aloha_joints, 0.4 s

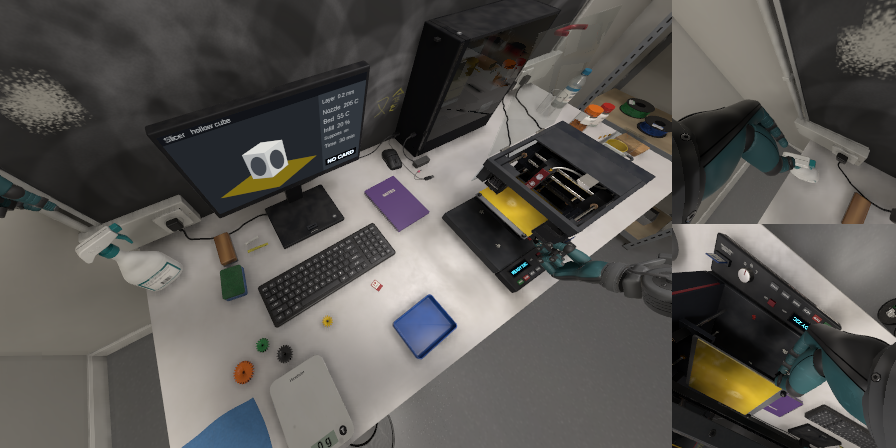R joints 99 83 -126 84 -36 36 -73, 570 -505 151, 78 61 -13, -10 -8 -99, 0, tips 15 38 123, 16 56 126, 6 45 63, -10 43 56. L joints 32 127 -24 122 91 -86 117, 360 549 394, 22 -10 -97, 11 -99 13, 9, tips 15 -30 124, 15 -64 126, 6 -44 74, -10 -40 65. Torso joints 307. Base. Camera 225 10 714, 49 8 -87, 16 -99 0
[0.564, 2.211, -0.426, 2.133, 1.589, -1.495, 2.034, 0.09, 0.015, -0.030, 0.124, 0.015, -0.064, 0.126, 0.006, -0.044, 0.074, -0.010, -0.040, 0.065, 1.736, 1.456, -2.194, 1.463, -0.635, 0.634, -1.273, 0.00, 0.015, 0.038, 0.123, 0.016, 0.056, 0.126, 0.006, 0.045, 0.063, -0.010, 0.043, 0.056, 0.307, 0.000, 0.000, 0.000]

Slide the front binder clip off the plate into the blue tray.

[0.559, 2.209, -0.421, 2.129, 1.587, -1.496, 2.034, 0.08, 0.015, -0.030, 0.125, 0.015, -0.064, 0.125, 0.006, -0.044, 0.074, -0.010, -0.040, 0.065, 1.734, 1.530, -2.178, 1.477, -0.651, 0.676, -1.308, 0.00, 0.017, 0.054, 0.117, 0.020, 0.033, 0.116, 0.006, 0.045, 0.062, -0.010, 0.042, 0.056, 0.307, 0.000, 0.000, 0.000]
